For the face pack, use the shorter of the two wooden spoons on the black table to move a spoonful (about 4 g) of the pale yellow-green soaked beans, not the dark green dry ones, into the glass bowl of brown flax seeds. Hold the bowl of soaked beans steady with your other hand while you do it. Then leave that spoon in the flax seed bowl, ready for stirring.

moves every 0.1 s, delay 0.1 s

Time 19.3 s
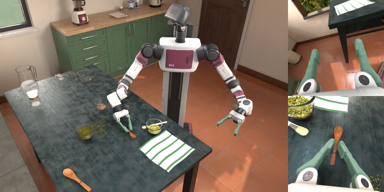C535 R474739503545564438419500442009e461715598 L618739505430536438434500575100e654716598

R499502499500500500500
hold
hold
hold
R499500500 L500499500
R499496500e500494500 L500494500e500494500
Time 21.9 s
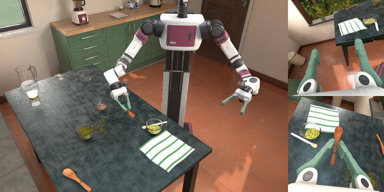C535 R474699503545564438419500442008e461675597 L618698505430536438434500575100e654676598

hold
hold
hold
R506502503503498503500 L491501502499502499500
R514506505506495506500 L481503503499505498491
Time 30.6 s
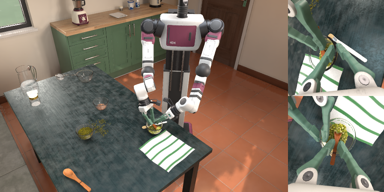C535 R508727508533592478445500416008e501682580 L515731516426567507534528590003e585666556

R499497500494500491500
R499497501494500491500
R498496502493500491500
R498495503493500490500
R497495503492500489500
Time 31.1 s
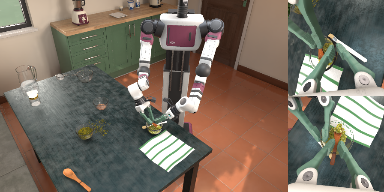C535 R507725508547583469445500416008e496684585 L515731515426566507534528590003e585666556

R495496503492500488500
R494495504492500488500
R493493505492500489500
R493492506493500490500
R494492505495500492500
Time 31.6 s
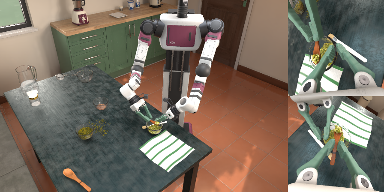C535 R504722510563566458445500417008e485685593 L515731515426567507534528590003e585666556

R496493504496500495500
R498495502
hold
hold
hold
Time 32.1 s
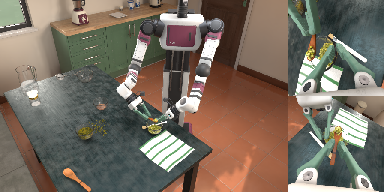C535 R503720511567560456445499417008e480685597 L515731516426567507534528590003e585666556

hold
hold
R496500503
R492500507500501500500
R487500511500503500500
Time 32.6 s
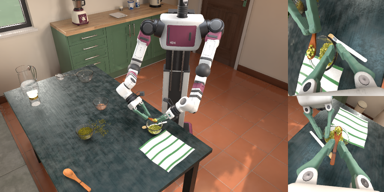C535 R501720513566560455444500417008e478685598 L515731515426566507534528590003e585666556

R483500513500503500500
R480500517500503500500
R476500519500504500500
R473500522500505499500
R471500524500505499500
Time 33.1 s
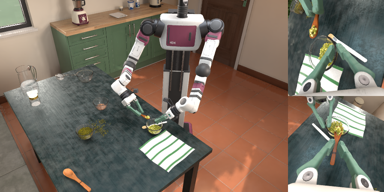C535 R489720522563560450438500421008e468683610 L515731515426566507534528590003e585666556

R470500524500505500500
R470500524500505500500
R470500524500505500500
R470500524500505500500
R470500524500505500500
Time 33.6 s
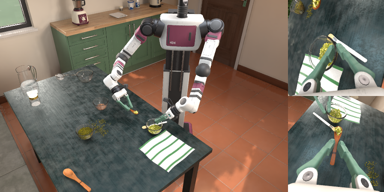C535 R472720534558560445431500428008e455674624 L515731516426566507534528590003e585666556

R470500524500506500500
R470500524499506500500
R470500524499505500500
R470500524500505500500
R470500524500505500500
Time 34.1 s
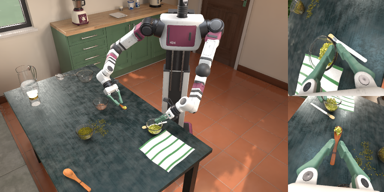C535 R455720547551560439424500436008e446661634 L515731516426566507534528590003e585666556

R471500524500505500500
R471500524500505500500
R470500524500505499500
R470500524500505499500
R470500524500505500500
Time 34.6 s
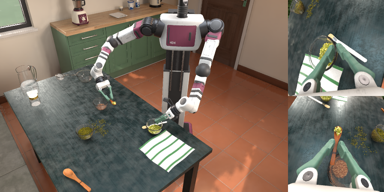C535 R439720559546560434418500443008e441652638 L515731516426566507534528590003e585666556

R470500524500505500500
R473500522500505500500
R475500520500504500500
R479500518500504500500
R483500514500503500500
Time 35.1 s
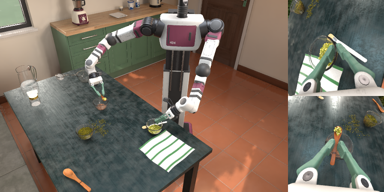C535 R423720571540559430413500451008e439647638 L515731516426567507534528590003e585666556

R486500511501502500500
R490500508500502500500
R495500505
hold
hold
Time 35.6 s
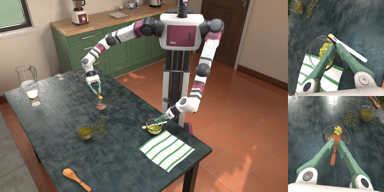C535 R418720575538559429412500453008e439647637 L515731516426567507534528590003e585666556

hold
hold
R500501500503500501500
R500502499507500503500
R500503499510500505500
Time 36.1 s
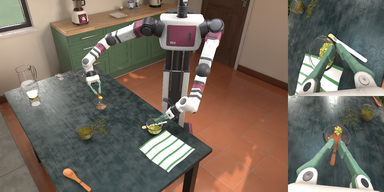C535 R418721574536564432412501453008e438646637 L515731516426567507534528590003e585666556

R500504499512500506500
R501504498514500507500
R501502497515500508500
R502501497516500508500
R502501497516501508500
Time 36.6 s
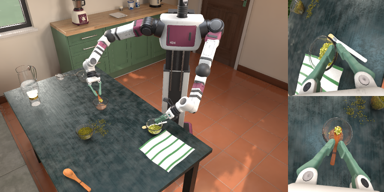C535 R418722573528582449412501453008e437642639 L515731516426567507534528590003e585666556

R502500497515501508500
R501500497515500508500
R501500497516500508500
R501499497516500508500
R501498497516500508500
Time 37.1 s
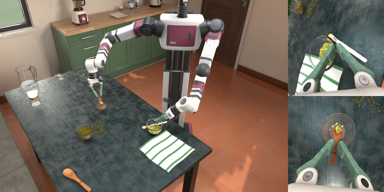C535 R419722571514596476412501453008e438645637 L515731516426567507534528590003e585666556

R501498497516500508500
R502498497515501507500
R502498497513500506500
R502499497510500505500
R501499498508500504500
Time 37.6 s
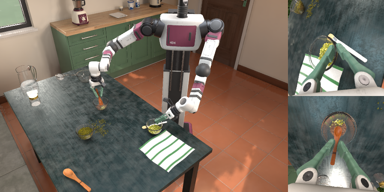C535 R420721569499600503411501454008e443659626 L515731515426567507534528590003e585666556

hold
hold
hold
R499493504496500498500
R497486507492500496500
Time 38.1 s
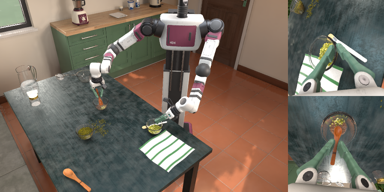C535 R420721569498600506411501454008e444661623 L515731516426567507534528590003e585666556

R497480510489499495500
R501477509487499494500
R513482498489497494500
R526489484493495495500
R535496473496494496500
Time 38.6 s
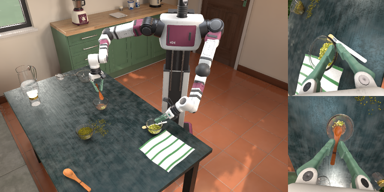C535 R424711570508599487414500450008e435638635 L514731516426567507534528590003e584666556

R541500467498493498500
R543501466499492499500 L500500500
R543501467498493498500
R543501467498493498500
R543501467499492499500
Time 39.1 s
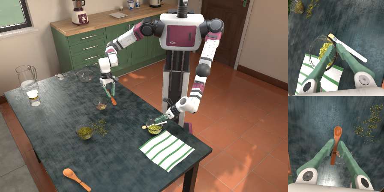C535 R448712552514598485421501439008e446663623 L515731516426567507534528590003e585666556

R543501466499492499500
R543501466498493499500
R543501467498493499500
R543500467499493499500
R543501467499493499500
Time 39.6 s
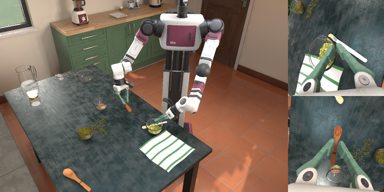C535 R469712536517597484430501429008e465680605 L515731516426567507534528590003e585666556

R543501467499492499500
R543501467498492499500
R542501467498493499500
R539501469499494500500
R535502473500494501500
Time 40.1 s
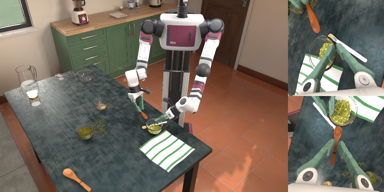C535 R495713517522597486441501419008e495682581 L515731516426567507534528590003e585666556

R524505481502496504500
R512507491505498508500
R503509498506499510500
R499510501507499511500
R499510501507500510500
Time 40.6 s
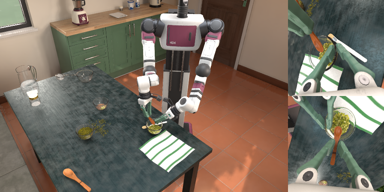C535 R502717512510599495445501416008e505678574 L515731516426567507534528590003e585666556

R500509500505500509500
R502509499503500506500
R504509498
R505509497
R505509497
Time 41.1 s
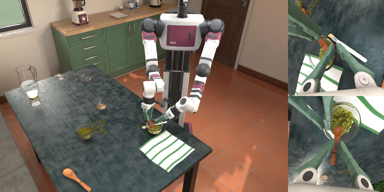C535 R503723511499600502445501416008e511675571 L515731516426567507534528590003e585666556

R504509497
R504508497499500499500
R504505497499500498500
R504504498498500497500
R503503499497500496500
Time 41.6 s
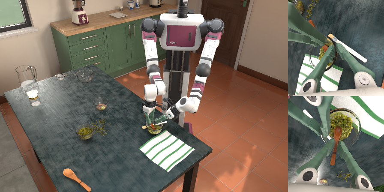C535 R505726510501600501445501416008e511674570 L515731516426567507534528590003e585666556

R502502499496500496500
R502501498496500496500
R503501499497500495500
R503501499497500495500
R502501498497500495500
